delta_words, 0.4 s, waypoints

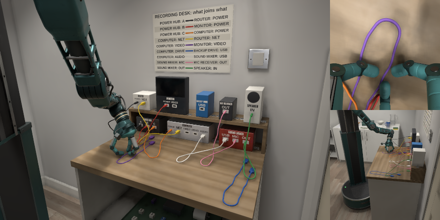R -178 430 863, 0 100 0, -79 1 62, 24, tips 0 -20 137, 18 10 137, -18 10 136. Base. Camera 430, -1 26 97, 100 2 0

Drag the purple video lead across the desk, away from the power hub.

R right 0 close 11t500505500i494496500m505497501 B500500500
